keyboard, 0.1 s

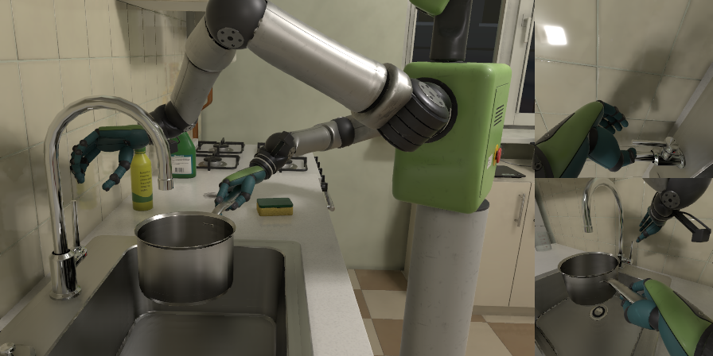R -60 353 929, 1 79 -61, -96 -16 -22, 0, tips 26 78 96, 24 85 127, 6 40 64, -10 38 58, -21 38 55. L -334 251 858, -27 68 -68, 96 26 -11, 39, tips 15 -20 124, 21 -73 125, 4 -74 125, -13 -75 122, -27 -77 110. Camera 435, 1 27 96, 100 -2 0

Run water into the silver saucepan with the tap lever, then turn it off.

R> f1 s1
